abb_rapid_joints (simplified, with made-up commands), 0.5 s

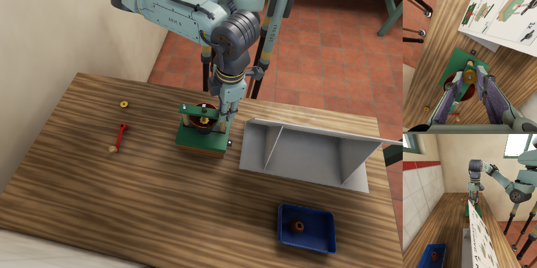R joints 68 112 -67 122 120 -96 123, 582 -1 208, 0 -1 -100, 89 46 -1, 28. Torso joints 613. Base. Camera 932 11 725, -45 -11 -89, -19 98 -2
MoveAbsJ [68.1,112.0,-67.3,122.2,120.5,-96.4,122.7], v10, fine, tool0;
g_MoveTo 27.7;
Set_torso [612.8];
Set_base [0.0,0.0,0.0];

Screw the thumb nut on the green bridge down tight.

MoveAbsJ [69.1,114.2,-68.6,122.1,121.9,-94.1,159.8], v20, fine, tool0;
g_MoveTo 18.8;
Set_torso [613.8];
Set_base [-0.1,0.0,0.0];
